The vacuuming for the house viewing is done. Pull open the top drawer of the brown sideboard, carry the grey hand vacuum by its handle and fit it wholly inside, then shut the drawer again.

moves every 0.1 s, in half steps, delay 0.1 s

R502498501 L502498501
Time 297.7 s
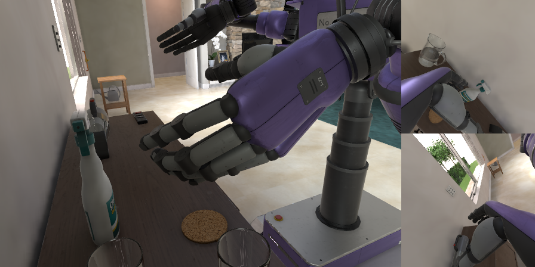C521 R469498536421533448453523585168t526482716i537682718m507683719r478684713l451681680e516475654 L497528359428528563549457576168t526518716i537318718m507317719r478316713l451319680e646585357

Li499500500m500503500
Li496500500m500534497r500518502l500504502
R504498501 Li493500499m501577474r501572489l503539511
Li492500499m503594433r503603448l510593492
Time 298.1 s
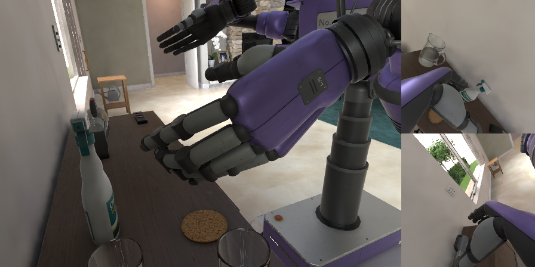C521 R469498536421533448453523585168t526482716i537682718m507683719r478684713l451681680e516475654 L497528359428529563549457576164t526518716i534318718m507339718r478328714l451323682e646585357

Li494499499m503567425r504587407l513606444
Lm503528447r503539419l509567421
Lr502507458l502518438
Lm501502489l500499476
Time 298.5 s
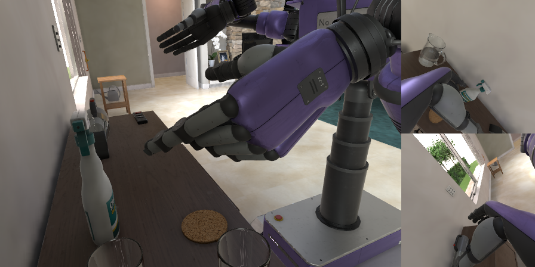C521 R469498536421533448453523585168t526482716i537682718m507683719r478684713l451681680e516475654 L497528359428528563549457576122t526519716i527317717m510424639r482430621l463435622e645585357

Lm500500492r501500497l500497492
Ll501499495
Ll501500497
Ll501500498
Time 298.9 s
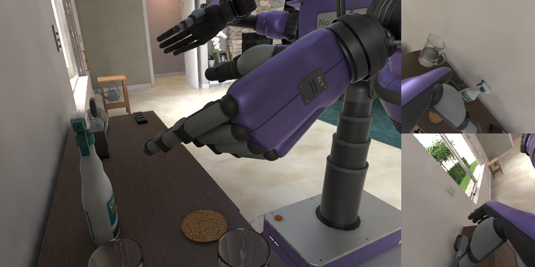C521 R469498536421533448453523585168t526482716i537682718m507683719r478684713l451681680e516475654 L497528359428529563549457576122t526519716i527317717m511424630r483430616l462432607e645585357

R502498501t500503501i500497501m500497500r500497500l500498501 L503498503t500497501i499511502
R490504497504496501500t500511501i500489501m500488500r500488500l500492504e503498505 L508506513503498499500t500489501i499519502
R476512495510490501500t500512501i500488501m500488500r500488500e513486519 L516518528504496495500t500489501i500517501l500500499
R463518492515482500500t500512500i500489500m500488500r500488500l500495503e521496532 L523532547507494492500t500487500i500513500
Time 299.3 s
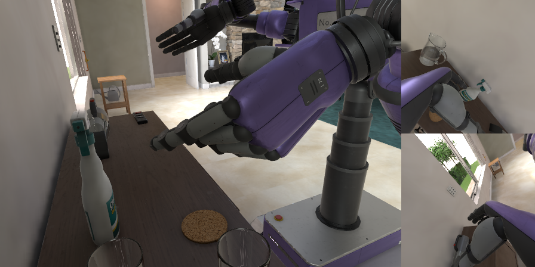C521 R467499535422534447451520585159t526489718i537674720m507675719r478676713l451675683e517475655 L498529361428529563548456576106t526511718i526333719m511424630r483430616l463432605e646586357

R454522492519478500500t500511500i500490500m500488500r500488500 L528538563510492488500t500488500i500513500
R450526493521476500500t500513500i500489500m500488500r500488500l501497502 L532546571510490487500t500487500i500514500
R446526492521476500500t500513500i500490500m500488500r500488500l501494503 L534548573510490487500t500487500i500513500
R444528491521474500500t500512500i500490500m500488500r500488500l501491504 L538550573510492487500t500488500i500513500
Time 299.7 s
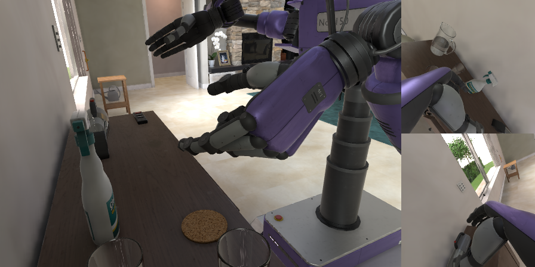C521 R456505532431542441438508578129t526504718i537660720m507660719r478660713l451671685e522475664 L504538373425530558538447576082t527496718i526350719m511424630r483430616l463432604e648592364

R443526488521474500500t500512500i500489500m500488500r500488500l500490504 L541550571513494485500t500488500i500513500
R443528488521476500500t500511500i500490500m500488500r500488500l500491504 L543552570511494485500t500489500i500512500
R443526488520476502500t500510500i500490500m500488500r500488500l500490503 L544554568511494485500t500489500i500512500
R445526489520476502500t500510500i500489500m500488500r500488500l500488501 L545554564510494487500t500489500i500512500
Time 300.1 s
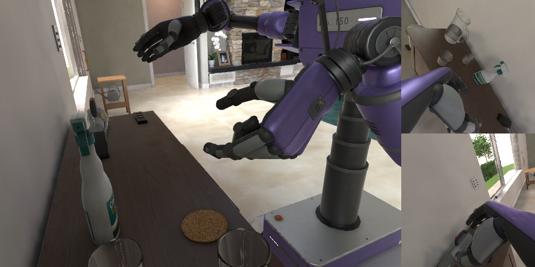C521 R444513529444553436424497565101t526519718i537647720m507645719r478645713l452659690e527479671 L512549387422532554526438574060t527481718i526365719m511424630r483430616l463432604e652600374

R445526489520476502500t500509500i500489500m500488500r500488500l500489500 L547554565509494486500t500490500i500505500e518524535
R443526488520476502500t500509500i500488500m500488500r500488500 L547556563509494486500t500490500i500504500
R441524488520476504500t500509500i500488500m500489500r500490500l499492499 L546558560509494486500t500490500i500503500
R443524488520478504500t500509500i500494500m500495500r500495500l500489500 L542562559510494487500t500501500i500501500
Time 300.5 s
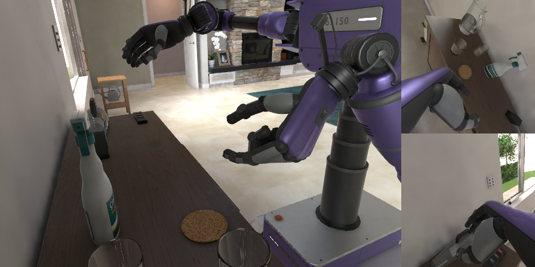C521 R432519525456563436413487547075t526530718i537633720m507629719r478630713l452645691e529481674 L522561399421535550515431571043t527468718i527373719m511424630r483430616l463432604e658606383

R443526488520478504500t500508500i500494500m500497500r500497500l500488500 L540566559510492487500t500495499i500509499m500500498r499500498l501500498e527522540
R442526486522478505500t500504499i500495499m500497499l500490500 L535570555509492486500t500497500i500502500m500500501r499500500l501500500e535510502
R442524484522478505500t500499500i500497500m500499500l500498500 L529574553509492486500t500490499i500506499m500500499r500500499l500500499e535506496
R442524484520478504500t500503500i500497500m500499500l500497500 L520578550509492486500t499497501i499497501m500499502r500500501l500500501e529512520
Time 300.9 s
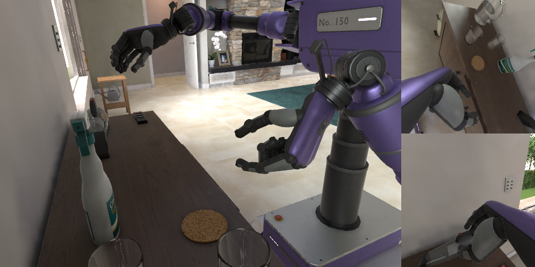C521 R420526522468573440405481526059t526539717i537624719m507624719r478625713l452631691e527480672 L530575411420538546503426567035t527463717i527378719m511425629r482430615l463432604e666612391

R442524484520480504500t501513498i500493499m500497499l500498500 L512580550508492488500i499498500e523518541
R442526484522480505500t500501500i500499500m500499500 L504580547508492488500t500501501e517516539
R443526482522480505500t500498500i500503500m500501500 L497582543508492488500e510508516
R443524482521480507500 L488582538507492490500e503500497
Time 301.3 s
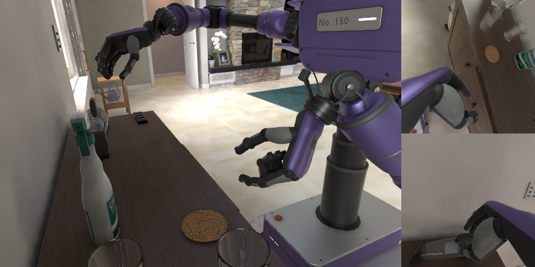C521 R408534518480583448402479504051t527544717i536620719m507622719r478625713l452629691e522476664 L531593421419542542492422562035t526461718i526376719m511424630r483430616l463432604e674615398

R442524484521480507500i500502500 L482582536507492490500e496502507
R443524482523480507500 L477580535507494490500e490506526
R443524480523480507500 L473578533507494492500e484506537
R447522481521482507500 L472572529505494491500e481506534
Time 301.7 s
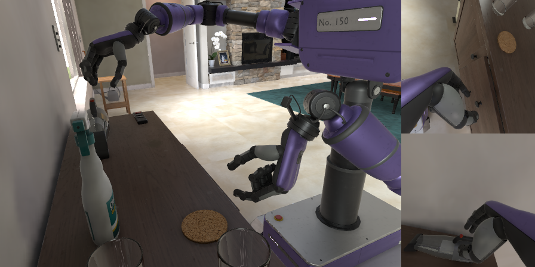C521 R396540515488591460404479481058t526540717i537624719m507624719r478625713l452629691e516472652 L526611428420545539484420558035t526461718i526376719m511424630r483430616l463432604e677617401

R452520485519486506500 L475564526504494493500e478504531
R462514488514490509500 L481548521504494495500e478502523
R474510490510494507500 L488534513e481500515
R487504494505498506500 L494514506501498498500
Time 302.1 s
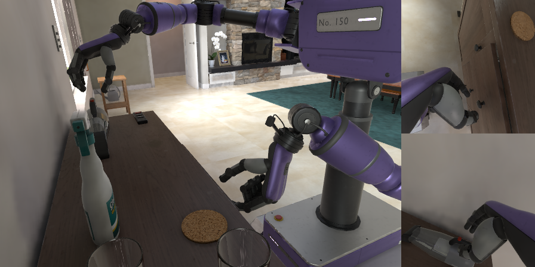C521 R387545512492595471408482466058t526540717i537624719m507624719r478625713l452629691e510471638 L521624433420547537478419554035t526460718i526375719m511424630r483430616l463432604e676618408

R496500499
hold
hold
hold
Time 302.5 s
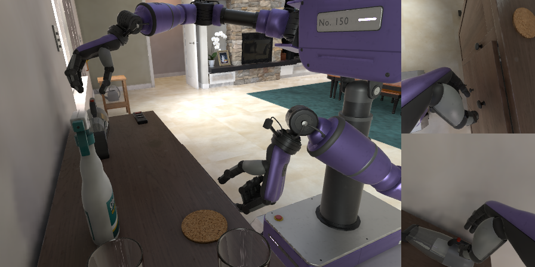C521 R385546512491596472408481466058t526540717i537624719m507624719r478625713l452629691e509471636 L520626434420547537477419554035t526460718i526375719m511424630r483430616l463432604e675618409

hold
hold
R506496502 L504496501
hold
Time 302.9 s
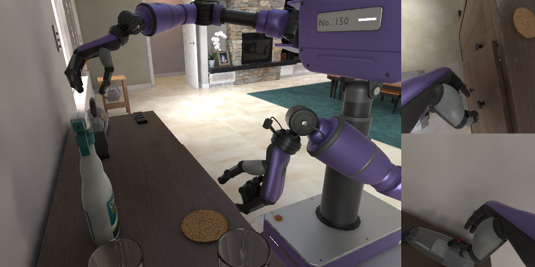C521 R385546512490595472408480466058t526540717i537624719m507624719r478625713l452629691e509471636 L520626434420548537477419554035t526460718i526375719m511424630r483430616l463432604e675618409

R504496501
hold
hold
R501516498t500503500i500495500m500496500r500495500l500495500 L485506502t500496499i500504500
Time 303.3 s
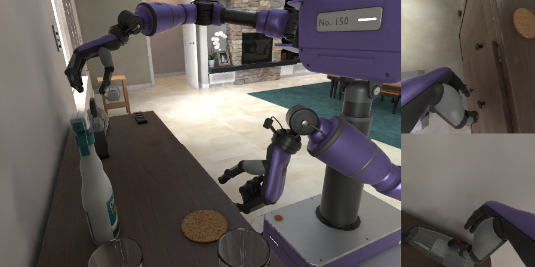C521 R385546512490595472408480466058t526540717i537624719m507624719r478625713l452629691e509471637 L521625434420548537477419554035t526460718i526375719m511424630r483430616l463432604e675618409

R495534496 L467514504
R491552495i500495500m500496500r500495500l500495500 L454520507t500496500i500504500
R491556495t500503500i500496500m500496500r500496500l500496500 L452520506t500494499i500504499m500500499r500499499l501500499e453492504
R497546497499500502500m500496500 L461512505t500499500i500502500m500501500r500499500l501500500e458490500
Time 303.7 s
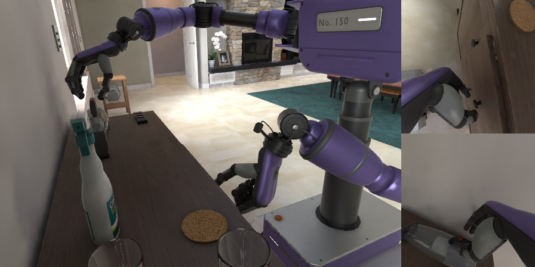C521 R383554511491596472408481466050t527543717i536619719m507620719r478620713l452624691e508474635 L513629434420548537477419554029t527456717i527379719m511424630r483430616l463432604e671618411

R500536500i500495500m500496500r500495500l500495500 L473508500500500500500t500495499i500506499m500500498r500499498l501500499
R504532501t499503500i500495500m500496500r500495500l500495500 L480502498t499500501i499500501m500500501r500500501l500500501
R504528501i500495500m500496500r500495500l500495500 L484502497t500498501i499503501
R504516501t500503500i500495500m500496500r500495500l500495500 L490500499t500498501i500502501r500500501
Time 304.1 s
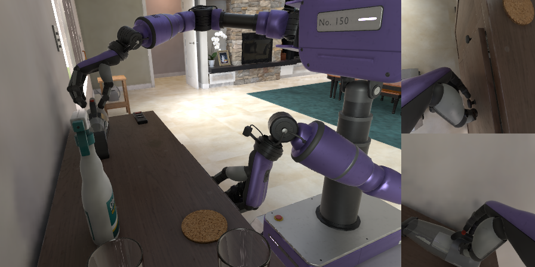C521 R383562511490595472408480466042t526546717i536613719m507615719r478614713l451618691e507478633 L507631434420548537477419554024t526453717i527381719m511424629r483430615l463432604e666617411

Rt500503500i500495500m500496500r500495500l500495500 Lt500495500i500506500
Ri500495500m500496500r500495500l500495500 Lt500495500i500507500
Rt500504500i500495500m500496500r500495500l500495500 Lt500495500i500507500
Rt500504500i500495500m500496500r500495500l500495500 Lt500496500i500507500
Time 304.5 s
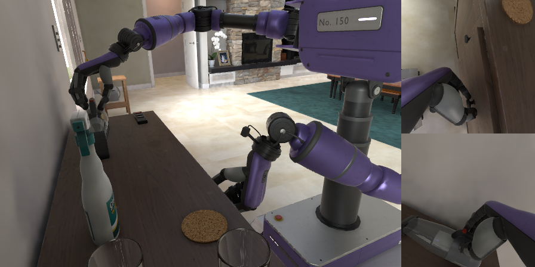C521 R383564511490595472408480466035t526548717i536608719m507610719r478608713l451612691e506479633 L506631434420548537477419554018t526449718i527386720m511424630r483429616l462432605e664616411

Rt500505500i500495500m500496500r500495500l501495500 Lt500501500i501507500m499500500
Rt500505500i500495500m500496500r500495500l501495500 Li501507500
Rt500506500i500495500m500496500r500495500l500495500 Lt500496499i500504499
Rt500506500i500499500m500496500r500495500l500495500 Lt502482496i502515495m500500496r500500496l501500497
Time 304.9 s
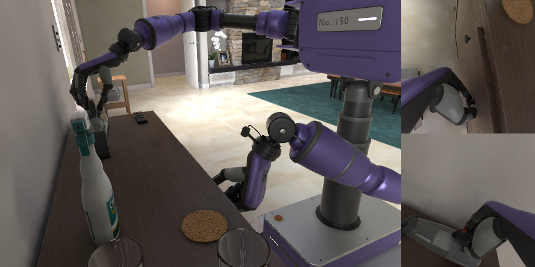C521 R383564511490595472408480466026t527551718i536602720m507605719r478602713l452606691e506479633 L506631434420548537477419554014t526449718i528393721m511424630r483429616l462432605e664616411

Rt500508499m500496500r500495500l500501500 Lt503470492i504525491m501501494r500500495l501499495
Rt500509499m500496500r500495500 L502498501t502477494i503520493m501501494r500500495l502499495
Rt500510499m500495500r500500499 Lt502484496i502514496m500500494r500500495l501499496
Rm500495500 Lt501481495i502517494m500500494r500499495l501499496
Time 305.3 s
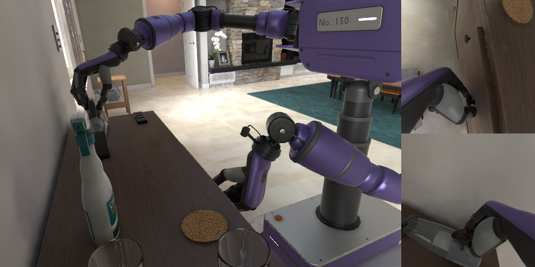C521 R383563511490595472408480466021t527554718i537602720m507600719r478598714l452606691e506479633 L506631434420548537477419554009t526446718i528395720m511424624r483430611l463431600e664616412

Rt500510499m500495500 Lt502484496i502514496m500500494r500499495l501499496
Rt500510499m500494500 Li502514495m500500495r500499495l500499496
Rt500511499m500493499r500499500 Lm500500495r499499495l500499496
Rt500511499m500493499 Lt502483495i502516495m500500495r499499495l500499496
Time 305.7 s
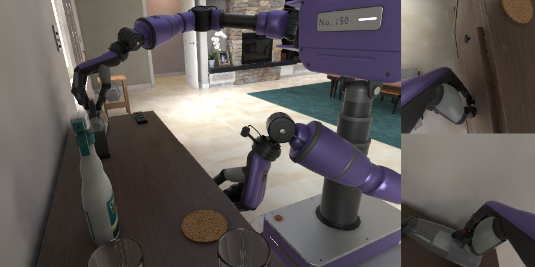C521 R383563511490595472408480466017t527556719i537602720m507598720r478600713l452606691e506478633 L506631434420548537477419554010t526446718i528395720m511424618r483429605l463429595e664616412

Rt500512498m500497498 Lt502479494i503519494m500500495r499499495l500499496
Rt500514498m500497498 Lt503474492i504524492m500499496r500498497l500499497
Lt503471491i504527490m500498497r500498498l500499498
Rt500514496i500495498m500496498r500497499l500499500 Lt504468489i505530488m500498497r499497498l500499499
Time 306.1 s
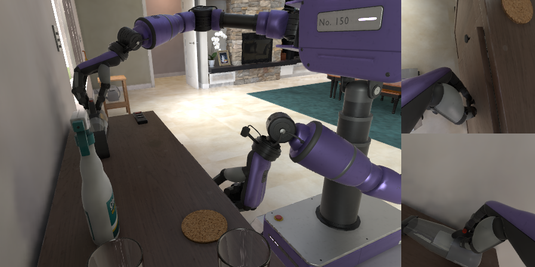C521 R383563511490596472408481466014t526559720i537603720m507597721r478601714l452606691e506478633 L506631435420548537477419554010t526445718i528395719m512423612r483427599l462428590e664616412

Rt502526491i500488496m500492496r501496498 Lt504467489i505532488
Rt503538486i499482494m501489495r501494498l500498499 Lr499498499
Rt503541485i499480493m501488495l500498499
Rt503536486m501488495r500494498
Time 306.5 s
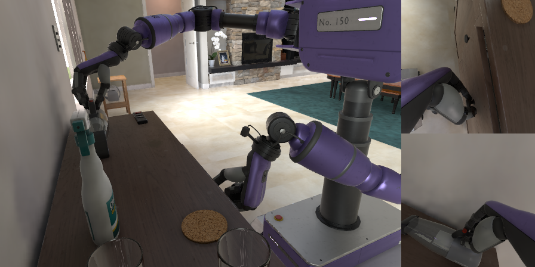C521 R383563511491596472408481465008t527565718i537602720m507597720r478600713l452604691e506478633 L506631435420548537477419554010t526445717i527396719m512421609r482425598l461427589e664616412

R503504499i499480493 L504498499
R503486499 L519498506
R505464497e493496475 L538498514
R518434495e497480482 L567498527e542510505
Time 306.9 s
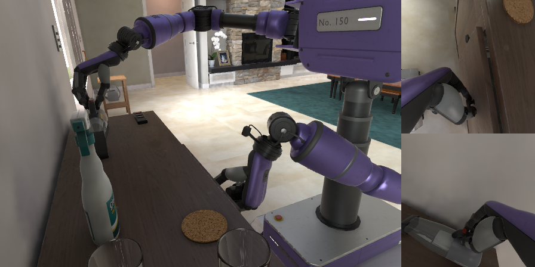C521 R383563511491596473408481465007t527565718i537602720m507596720r478599713l452604690e506478633 L508631435421548537477419554010t526445717i527396719m512421609r482425598l461427589e665617412

R538406491 L589498536e563510507
R570414484497502501500 L604498543e576510513
R595438477496502499500 L608498544e579510514
R608474475497502497500 L606500544e579508514
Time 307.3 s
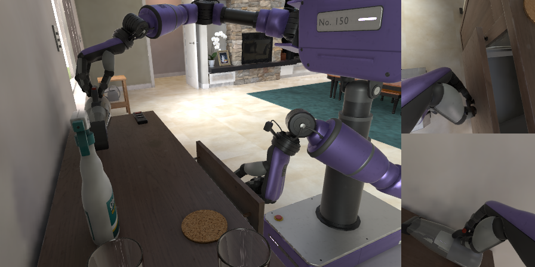C521 R392548508488595472408478467007t528565718i537602720m507596719r478597712l452603690e509470637 L526631443420548537477419554010t526444717i527395719m512421609r482425598l461427589e679619414

R610488476495500494500 L604498543e578504512
R613496473496500492500 L605498545e578500512
R613498473496500492500 L605498545e579498510
R615500473 L601498544e577494509
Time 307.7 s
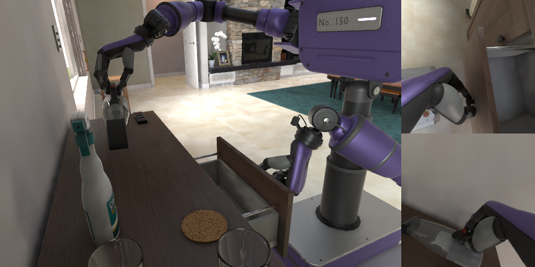C521 R414547503485595471407476471007t528565718i537602720m507596719r478597713l452603690e513466645 L548631452420548536477419554010t526444717i527395719m512421609r482425598l461427589e699620417

R614500477497498491500 L594498542e571492507
R613498474497498491500 L573498533e553492506
R613498474 L552498522e530496503
R611500474498498493500 L524498512
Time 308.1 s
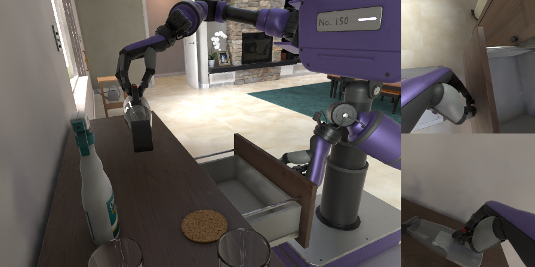C521 R438547497485594470407476473007t528565718i537602720m507596719r478597713l452603690e515466648 L566631460420548536477419555010t526444717i527395719m512421609r482425598l461427589e717618419

R611500474498500493500
R611500474496500492500 L499498502
R611498472
R613496474498498493500t501536486i498479492m501490496e486496464
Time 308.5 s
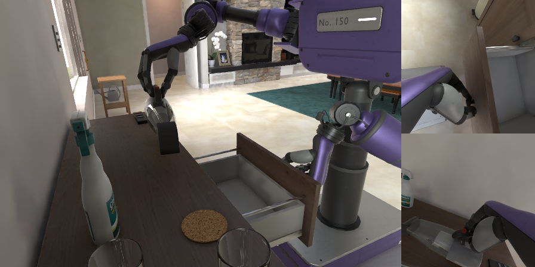C521 R460548492484594469406476475007t528565718i537602720m507595719r478597713l452603690e514466646 L567631461420548537477419554010t526444717i527395719m512421609r482425598l461427589e720618419

R613494474500500494500e483492453
R611494472502500494500e481488440
R612494470504500495500e480480429
R610492469506500495500e481476419
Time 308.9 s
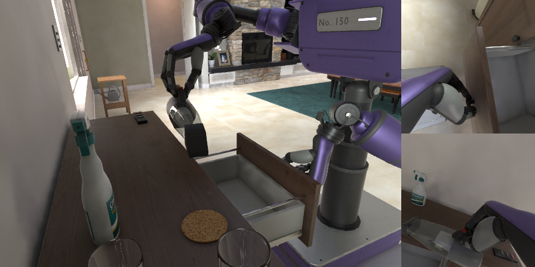C521 R480548487484594469406476476007t527565718i536602720m507596719r478597712l452603690e512463638 L567631461420548537477419554010t526444717i527395719m512421609r482425598l461427589e720618419

R612490470505500497500e483476413
R612492470505500497500e485478407
R613494468505500497500e488478398
R609506465507500498500e490484386
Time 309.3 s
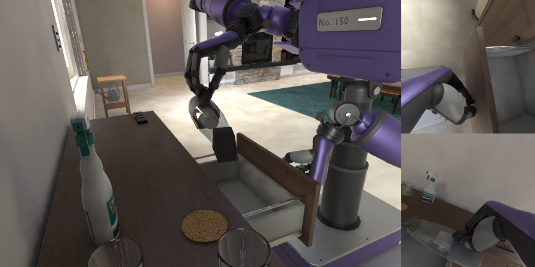C521 R506548481482595474405476478007t527565718i536602720m507596719r478597712l452603690e508456619 L567631461420548537477419554010t526444717i527395719m512421609r482425598l461427589e720618419

R599518464507504498500e491496376
R575536467503512497500e490518377
R547546471499518496500e492536393
R523544480497516495500e492544431
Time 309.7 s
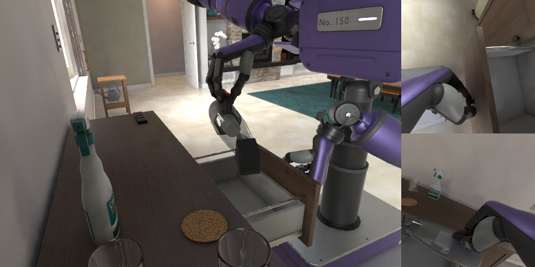C521 R524554474480596479404476484007t527565718i536602720m507596720r478597712l452604690e507452590 L567631461420548537477419554010t526444717i527395719m512421609r482425598l461427589e720618419

R510532488497510497500e491540468
R505512497497504497500e492526498
Re494516513 Le485502500
R504490501496500499500 Le484506499
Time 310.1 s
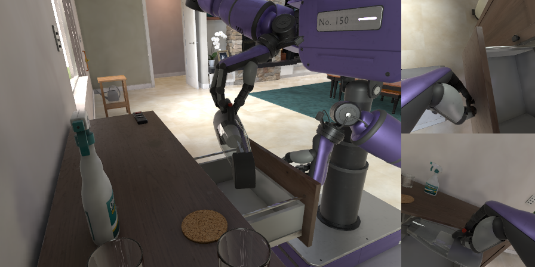C521 R525561472480596481403478491007t527565718i536602720m507596720r478597712l452604690e506457577 L567631461421548537477419554009t526444717i527395719m512421609r482425598l461427589e720617419

hold
hold
Ri500478491r501498500
R504490501494500500500
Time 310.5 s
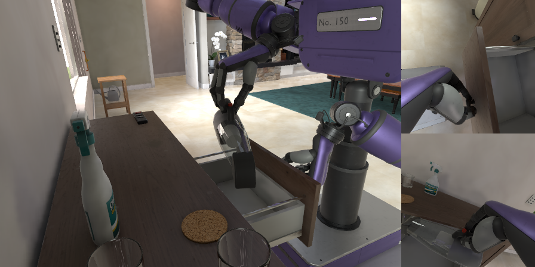C521 R525561471480596481403478491007t527565718i536602720m507596720r478597712l452604690e506458577 L567631461421548537477419554010t526444717i527395719m512421609r482425598l461427589e720618419

R505500497494502500500
R504518493494508500500
R503538484496516501500
R501556475497522501500
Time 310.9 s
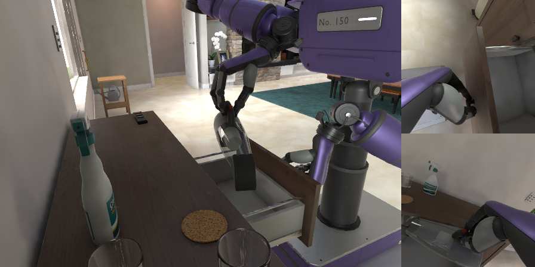C521 R525563471480596480403478494007t527565718i537602720m508596720r479597713l452604690e506460575 L567631461421548537477419554009t526444717i527395719m512421609r482425598l461427589e720618419

R503568471497524501500
R503574471497526501500
R503574476497526503500
R503572482495522503500
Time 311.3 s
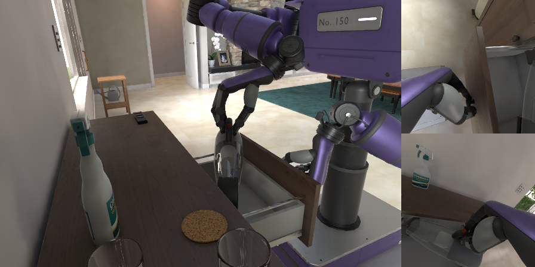C521 R524581465476596486403478513007t527565718i537602720m508596720r479597713l452604690e507473557 L567631461421548537477419554009t526444717i527395719m512421609r482425598l461427589e719618419

R503568490493514502500
R501562498491506501500
R501560503491502503500
R503558505489502503500
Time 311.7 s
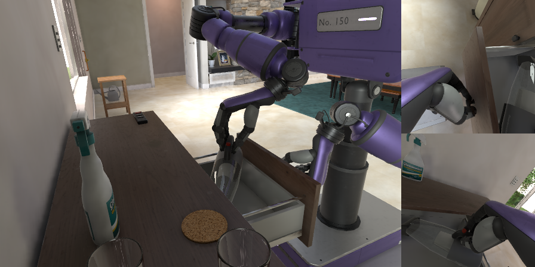C521 R524597462473595486406477523007t527565718i537602720m508596720r479597713l452604690e509486546 L567631461421548537477419554009t526444717i527395719m512421609r482425598l461427589e719618419

R505560506489502501500
R502558507491502501500t501535487m500491497r500497499l501499500
R502550507491502501500
R505538506
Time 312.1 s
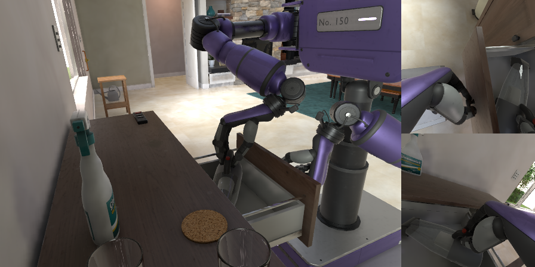C521 R523611463472594483406477526007t527565718i537602720m507596720r478597713l452604691e509497545 L567631461421548537477419554010t526444717i527395719m512421609r482425598l461427589e719618419

R505524506493502502500
R505516506493502502500
R505512506491500501500
R505510506491500501500
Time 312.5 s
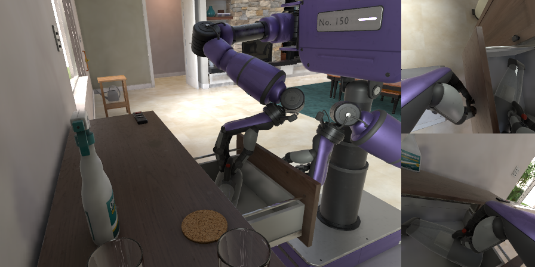C521 R524618463471594481407477527007t527565718i537602720m507596720r478597713l452603691e510503544 L567631461421548537477419554010t526444717i527395719m512421609r482425598l461427589e719618419

R505508504
R504508501
hold
hold
